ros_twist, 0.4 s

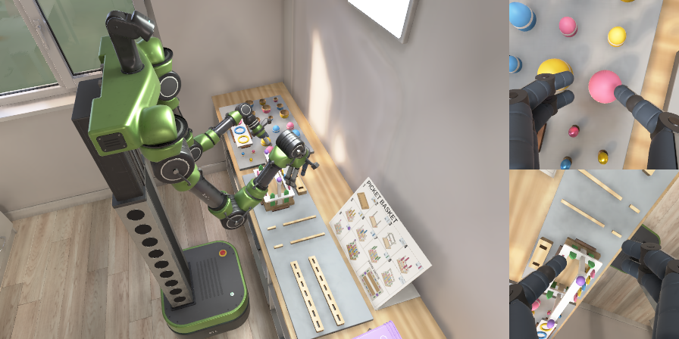R 514 -133 1080, -4 -3 -100, -80 -60 5, 60, tips 0 -39 145, 12 38 146, -12 38 146. L 530 366 867, 45 18 -87, 16 -98 -12, 43, tips 0 31 145, 12 -30 146, -12 -29 146. Base. Camera 178 -983 2070, 13 69 -71, 96 -26 -7

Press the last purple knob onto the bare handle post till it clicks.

right_twist: {linear: {x: -0.001, y: -0.001, z: 0.000}, angular: {x: 0.00, y: 0.00, z: 0.00}}
right_gripper: {position: 0.060}
right_thumb: {thumb_x: 0.000, thumb_y: 0.000, thumb_z: 0.000}
right_index: {index_x: 0.000, index_y: 0.000, index_z: 0.000}
right_middle: {middle_x: 0.000, middle_y: 0.000, middle_z: 0.000}
left_twist: {linear: {x: 0.000, y: 0.000, z: 0.000}, angular: {x: 0.00, y: 0.00, z: 0.00}}
left_gripper: {position: 0.044}
left_thumb: {thumb_x: 0.000, thumb_y: 0.000, thumb_z: 0.000}
left_index: {index_x: 0.000, index_y: 0.000, index_z: 0.000}
left_middle: {middle_x: 0.000, middle_y: 0.000, middle_z: 0.000}
cmd_vel: {linear: {x: 0.000, y: 0.000}, angular: {z: 0.000}}
